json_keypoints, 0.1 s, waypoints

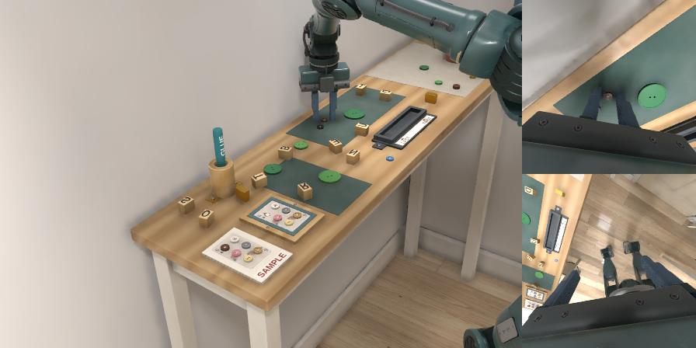R 346 63 1177, 0 0 -100, 0 -100 0, 110. L 496 474 895, 0 0 -100, 4 -100 0, 28. Base. Camera -729 615 1508, 85 1 -53, -2 -100 -6
{"right": {"points": [346.5, 62.8, 1297.4, 346.5, 128.0, 1177.5, 346.5, -2.0, 1177.4]}, "left": {"points": [496.4, 474.5, 1014.9, 497.2, 450.1, 895.1, 495.2, 497.7, 894.8]}, "base": [0.0, 0.0, 0.000]}

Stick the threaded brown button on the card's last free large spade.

{"right": {"points": [346.5, 62.9, 1297.2, 346.5, 128.0, 1177.2, 346.5, -2.0, 1177.1]}, "left": {"points": [496.3, 474.6, 1015.0, 496.8, 459.1, 895.1, 495.5, 488.7, 894.9]}, "base": [-0.3, 0.3, 0.000]}
